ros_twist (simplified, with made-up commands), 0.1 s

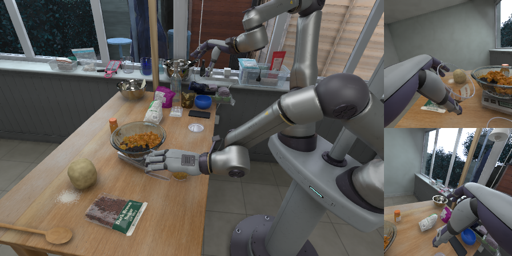R 376 -459 385, 47 -28 -84, 14 -91 38, 106, tips 16 -12 136, 28 115 137, 6 116 138, -18 116 134. L 641 -140 160, 38 -58 -72, -86 7 -51, 94, tips 16 5 138, 28 -110 138, 6 -102 138, -16 -100 134. Camera 755 356 651, -33 -76 -56, -93 37 5

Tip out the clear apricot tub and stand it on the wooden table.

right_twist: {linear: {x: 0.000, y: 0.000, z: 0.000}, angular: {x: 0.00, y: 0.00, z: 0.00}}
right_gripper: {position: 0.106}
right_thumb: {thumb_x: 0.000, thumb_y: 0.000, thumb_z: 0.000}
right_index: {index_x: 0.000, index_y: 0.000, index_z: 0.000}
right_middle: {middle_x: 0.000, middle_y: 0.000, middle_z: 0.000}
right_ring: {ring_x: 0.000, ring_y: 0.000, ring_z: 0.000}
left_twist: {linear: {x: -0.020, y: 0.068, z: -0.082}, angular: {x: -0.56, y: 0.47, z: 0.07}}
left_gripper: {position: 0.079}
left_thumb: {thumb_x: 0.000, thumb_y: 0.000, thumb_z: 0.000}
left_index: {index_x: 0.000, index_y: 0.000, index_z: 0.000}
left_middle: {middle_x: 0.000, middle_y: 0.000, middle_z: 0.000}
left_ring: {ring_x: 0.000, ring_y: 0.000, ring_z: 0.000}
